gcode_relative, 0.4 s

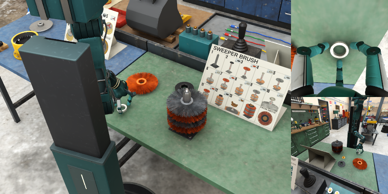R 324 62 21, 0 0 -100, -77 64 0, 65, tips 0 -41 152, 35 20 152, -35 20 152. Base. Camera -794 -607 1217, 68 32 -66, 36 -93 -7

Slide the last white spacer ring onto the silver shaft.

G91 G1 X0.1 Y0.3 Z-3.7 A0.0 B0.0 C0.0 S63.3
M100 (thumb) 0.0 2.6 0.0
M100 (index) -2.0 -1.3 0.0
M100 (middle) 2.2 -0.9 0.0
